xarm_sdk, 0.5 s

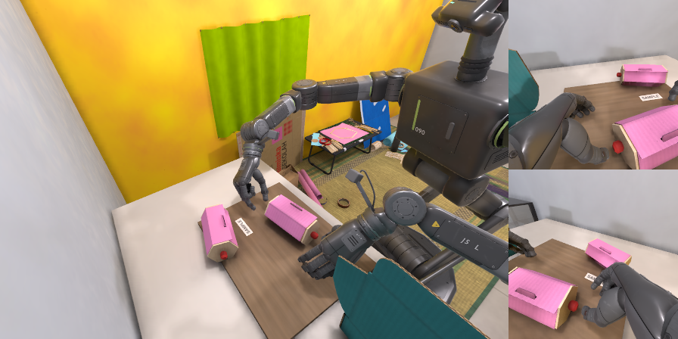R 667 -48 60, -22 48 -85, 91 41 0, 22, tips 15 21 125, 15 72 126, 7 43 74, -10 40 66, -21 39 60. L 594 160 60, 22 -48 -85, -91 -41 0, 74, tips 15 -2 124, 21 -91 125, 4 -91 125, -13 -93 121, -27 -94 108. Base. Camera 820 456 576, -22 -77 -60, -95 32 -6
right.set_servo_cartesian([666.9, -47.5, 60.0, -180.0, -31.9, 114.4])
right.set_gripper_position(191)
right.move_thumb(15.2, 21.1, 124.6)
right.move_index(14.8, 72.0, 125.9)
right.move_middle(6.6, 43.2, 74.0)
right.move_ring(-9.8, 40.0, 66.0)
right.move_little(-21.4, 39.1, 59.6)
left.set_servo_cartesian([594.0, 160.0, 60.3, 179.8, -32.0, -65.7])
left.set_gripper_position(654)
left.move_thumb(15.2, -2.2, 124.1)
left.move_index(21.1, -91.0, 125.4)
left.move_middle(4.1, -91.1, 125.2)
left.move_ring(-13.0, -92.7, 121.4)
left.move_little(-27.3, -93.6, 107.6)
base.move(0.0, 0.0, 0.0)

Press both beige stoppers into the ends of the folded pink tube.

right.set_servo_cartesian([663.1, -35.1, 51.0, -179.9, -31.9, 113.9])
right.move_thumb(15.5, 20.8, 123.9)
right.move_index(14.7, 72.0, 125.9)
right.move_middle(6.6, 43.3, 74.2)
right.move_ring(-9.8, 39.9, 65.4)
right.move_little(-21.2, 39.3, 59.7)
left.set_servo_cartesian([600.5, 149.2, 51.9, 179.9, -31.9, -65.5])
left.set_gripper_position(653)
left.move_thumb(15.0, -2.2, 124.2)
left.move_index(21.0, -90.3, 125.4)
left.move_middle(4.1, -91.3, 125.2)
left.move_ring(-13.0, -92.5, 121.4)
left.move_little(-27.3, -93.7, 107.6)
base.move(0.1, 0.2, 0.0)
